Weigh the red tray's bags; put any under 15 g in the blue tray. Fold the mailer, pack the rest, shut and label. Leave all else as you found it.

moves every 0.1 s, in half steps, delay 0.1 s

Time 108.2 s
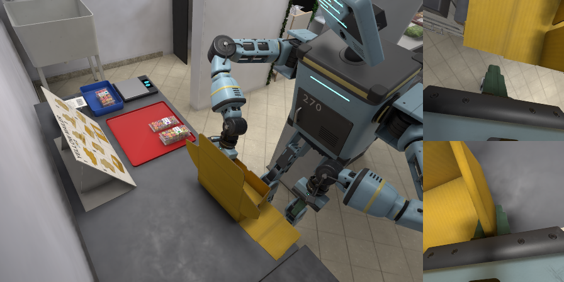C546 R525716419473594480445502583012e523625493 L598718369469593479435495576000e672650331

L467576470478498527500
L459568470486498516500
L460560474498500509500
L470512488514500515500
L479460499530500525510e551472488
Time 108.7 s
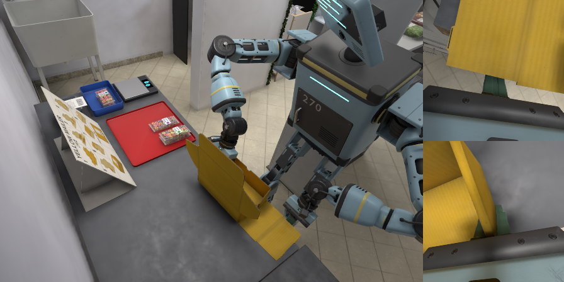C546 R525716419473594480445502583012e523625493 L590733363456585472435492575000e671660333

L484438509538500531507e565462488
R495530504 L483440513538500533515e564470493
L483442513538500533500
L484438511540500533530
L480430501535502528500
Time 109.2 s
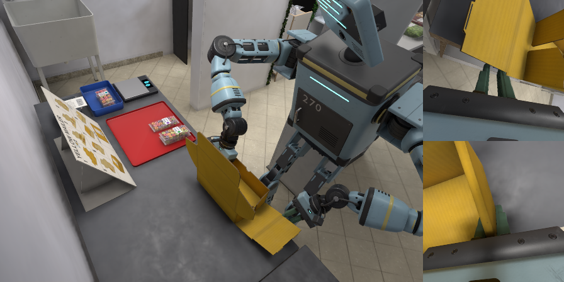C546 R524717419473594481445501584011e523625493 L587715366431572501445446563028e689651332

L477430492531504521521
L462436483524506510500
L447446481517508502513e470462488
L432458485512510497500e441464487
L425472490509510494505
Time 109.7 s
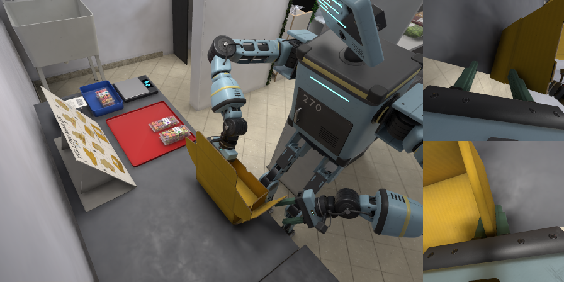C546 R524717419472594482446500584010e523624492 L576700363426565519453431554059e687642329

L420482495508510492500
L421492501506508492500
L431500519503506495500
L439510535e431506506
L453526540e441512510
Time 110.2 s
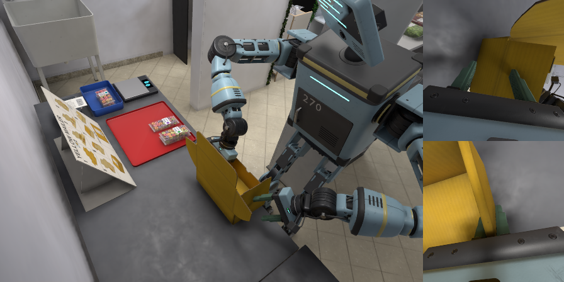C546 R524717419472594482446500584010e523624492 L558698366431568527453431555063e666641329

L462536535499500496495
L476538525488500487500
L487536514475500476489
L495530504467500472500
L498530499465500470496
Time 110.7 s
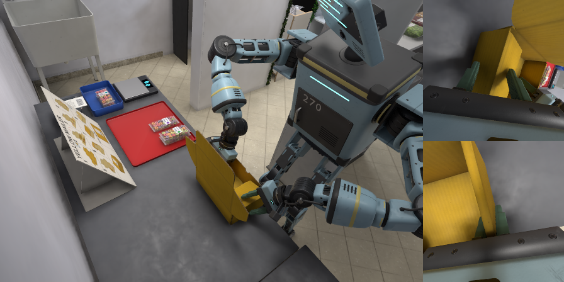C546 R524717419472594482446499584009e523624492 L552705372441579516445446564053e652641332

L501532498465498470500
L501532498465498470495
L501530496467500470500e430480532
L500528494467500470493e431480535
L502526491470498473500e437486536
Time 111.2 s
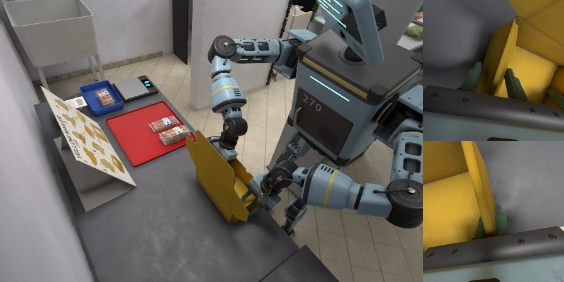C546 R524717419472594482446499584009e523624492 L552712372464593489436483575039e635636340

L504524493473498478500
L502516493484500486500
L499504496494500493485
L502500491
L508498483499500498490
